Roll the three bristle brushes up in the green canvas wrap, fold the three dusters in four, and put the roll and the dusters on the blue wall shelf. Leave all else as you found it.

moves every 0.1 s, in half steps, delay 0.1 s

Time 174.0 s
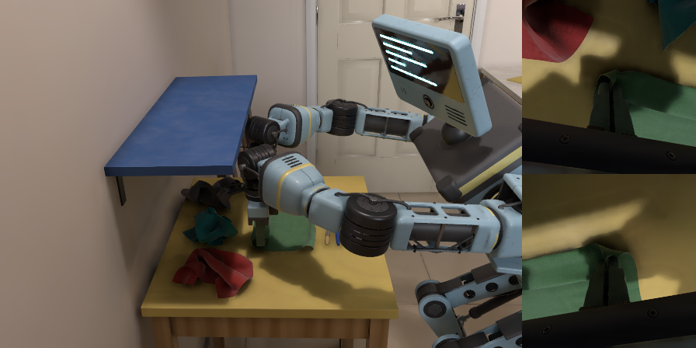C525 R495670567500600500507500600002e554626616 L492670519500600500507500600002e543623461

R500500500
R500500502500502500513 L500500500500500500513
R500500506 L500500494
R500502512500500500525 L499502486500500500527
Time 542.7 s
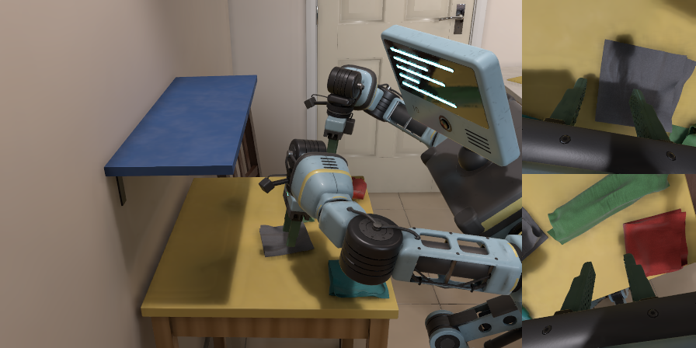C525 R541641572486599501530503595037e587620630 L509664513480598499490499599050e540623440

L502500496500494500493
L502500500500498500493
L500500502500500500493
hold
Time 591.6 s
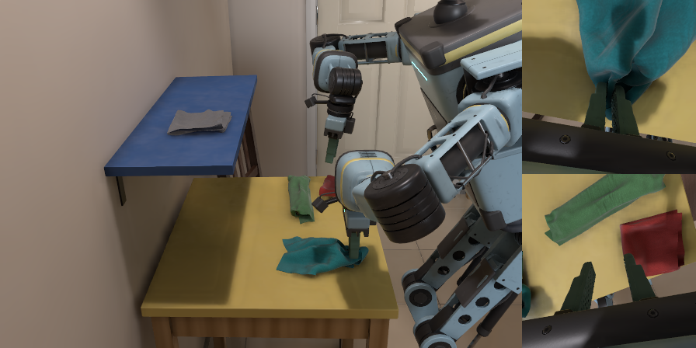C525 R542641574486599501530503595037e548584651 L546668500500600500507500600009e548592425

L502500500500500500519
hold
hold
hold
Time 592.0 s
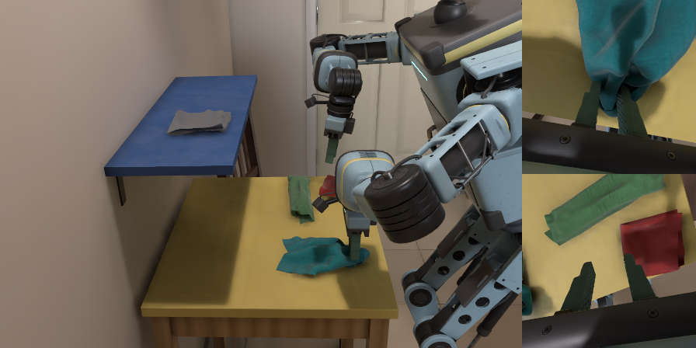C525 R542641574486599501530503595037e548584651 L546668500500600500507500600028e548592425

hold
hold
R496500502500504500500 L496486500
R492500508498510498504 L494470502500502500507
R487502519496518498500 L490456504500506500500
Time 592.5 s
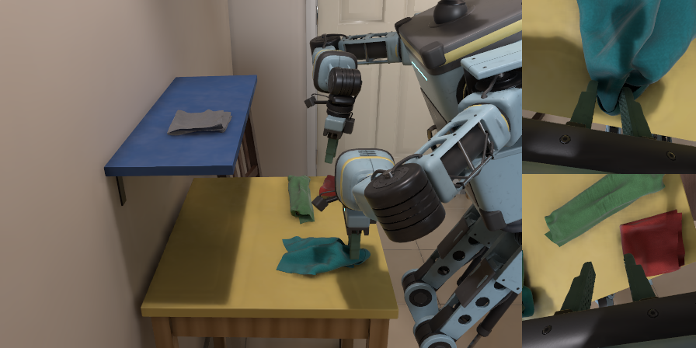C525 R541641575486599501533503594040e549584651 L545665500500600500508500600035e548591425

R481504529496526496505 L488450504500510500506
R477506535496530496500 L486454509500514500500
R478508539496532496503 L482462511500516500503
R479508537496530496500 L481474515500524500500
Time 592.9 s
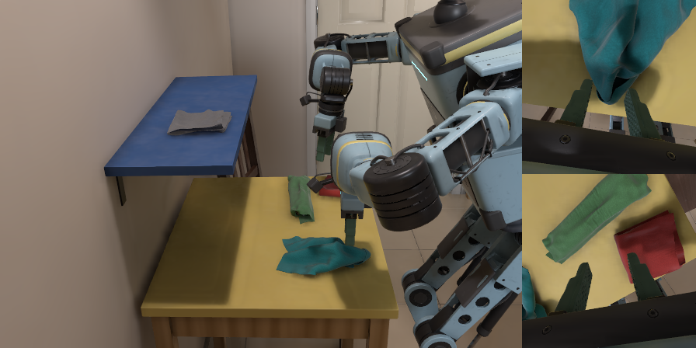C525 R537642582489599501552505585048e554585658 L542656502500600500517500598044e546586425

R481508533498528496500 L479484521502532500503e483482515
R483508529498526496500 L477490527502536500500
R483508529498526496505 L475492531502536500504
R485510527498526498500 L475492537502534500500
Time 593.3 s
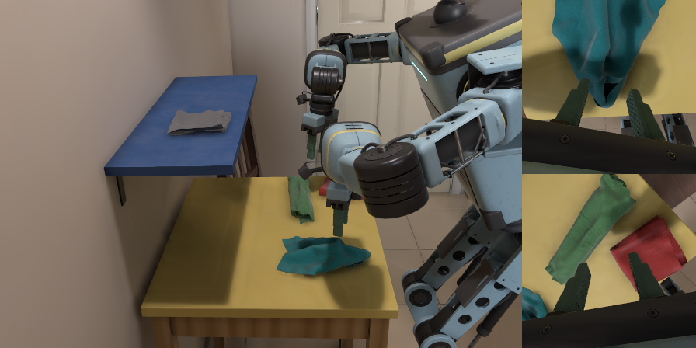C525 R533644588492600501569505573053e558586662 L537653507500600502542498591051e542583430

R487510525498528498500 L476494539502534502503
R487510525498528496500 L476494543502536502500
R487510525498526496505 L476494545502536502503
R487510523498526498500 L476496545502536500500
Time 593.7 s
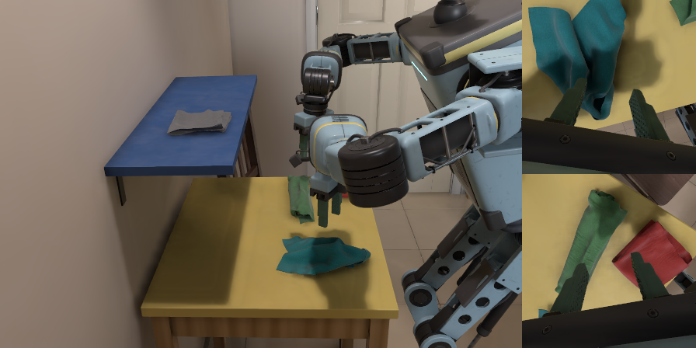C525 R530646594495600501582504557058e561587665 L532651516500600504564497577057e537583438

R489510520498526498500 L478498545502534500504
R489512520498526498500 L478498543502534502500e478490543
R489512520498526498505 L480498541502536502503e482492539
R491512518498526498500 L482500541502536502500e483498537
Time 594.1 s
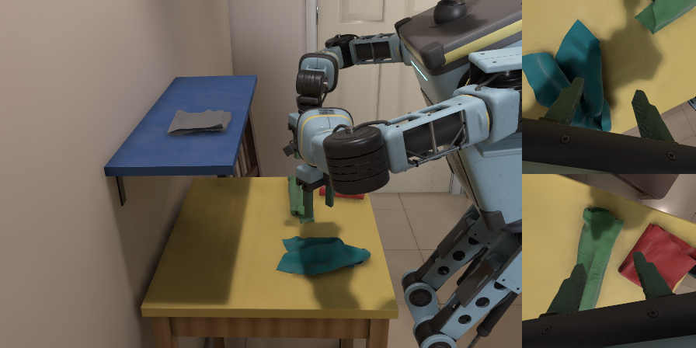C525 R528648598496600500591503542063e563588667 L528651524500600505580497560064e533582445

R491512518500526498503 L484504541502536502500
R491514518500524498500 L484508541502534504500
R491514516500524498503e506498506 L484508543504534504505
R491516516500526498500 L486510543502536502500
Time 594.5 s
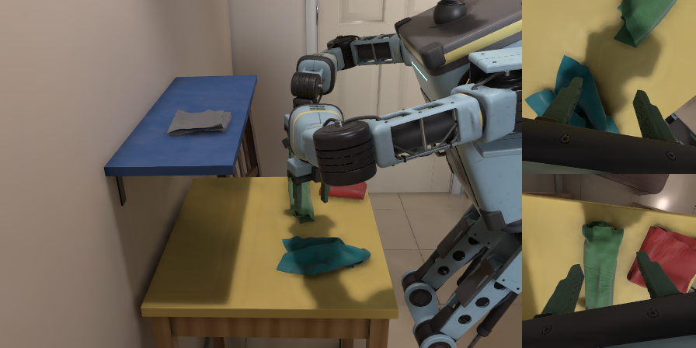C525 R526651602498600500597502525069e565589668 L524652533500600507593498537069e530582453

R491516516500526498503 L486512543502536502503
R493518516498524498500 L486514545502534502500
R495516514498524500500 L488514545504534504500
R494514512500522500500 L490512538502532504500
